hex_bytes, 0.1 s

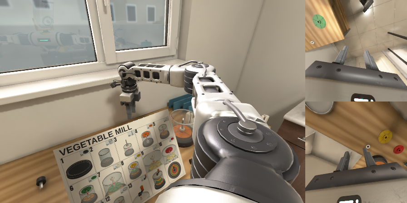R -101 379 565, 0 100 1, 21 -1 98, 41. L -392 240 -166, 0 100 0, 4 0 -100, 49. Base. Head -62 29. Camera 1379, 0 49 87, 100 0 0

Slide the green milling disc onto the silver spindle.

8B37138058087F67E8A058008008008008008008E1800800800800800
